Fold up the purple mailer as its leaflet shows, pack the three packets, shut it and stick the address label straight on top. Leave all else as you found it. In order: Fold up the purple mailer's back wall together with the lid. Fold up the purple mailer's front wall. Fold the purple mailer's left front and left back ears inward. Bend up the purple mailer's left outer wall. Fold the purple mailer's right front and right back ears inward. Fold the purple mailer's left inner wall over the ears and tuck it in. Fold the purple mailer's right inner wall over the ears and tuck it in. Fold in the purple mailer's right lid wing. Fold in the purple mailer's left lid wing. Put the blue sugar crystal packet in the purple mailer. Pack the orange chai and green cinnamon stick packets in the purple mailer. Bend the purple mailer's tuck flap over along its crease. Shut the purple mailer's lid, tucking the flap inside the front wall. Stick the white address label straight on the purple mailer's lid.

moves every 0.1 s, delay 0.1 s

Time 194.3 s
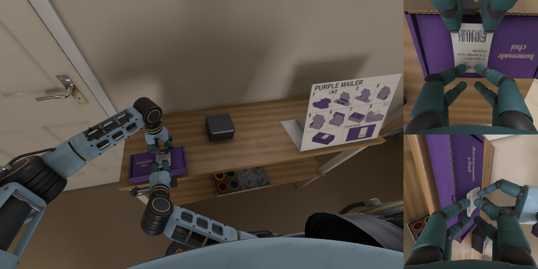C553 R462633314483553583489415552005t519492631i519514631m481513631r481493631e543615246 L457636337500600499402500480013t518515631i519485631m481485631r481515631e408577280 E488553

R506512475
R505520480 L500508499502500500500t500500501
R503527488 L500507499506500501500
R501528497 L500506499511500502500
R499525504 L500505498515500503500
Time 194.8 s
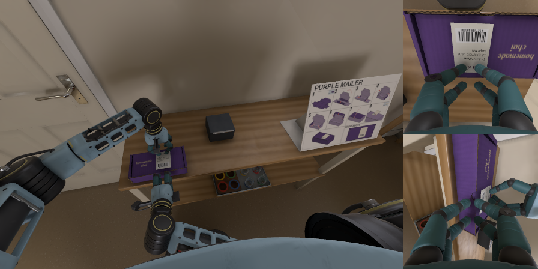C553 R463639305484553583489415552005t519492631i519514631m481513631r481493631e546616242 L457636337499600502402500480013t519514631i519485631m481485631r481515631e408577279 E488553

R499518508 L500504497516500503500
R499511507 L501505493512500502500t500502501
L503506489i500496502
L504507484
L505508480
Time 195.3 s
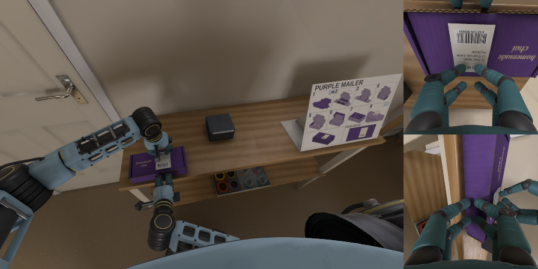C553 R463646307484553583489415552005t519492631i519514631m481513631r481493631e546616242 L457635335497598518402500480013t518514631i519484631m481485631r481515631e403578275 E488553

L504509478499500500500
L504509478497500500500t501503501i500497502
Ri500501501m500502501 L504510479495500500500
Ri500503502m500505501 L504510480495501500500t501504501
Ri500505502m500506502 L504510479495501500500
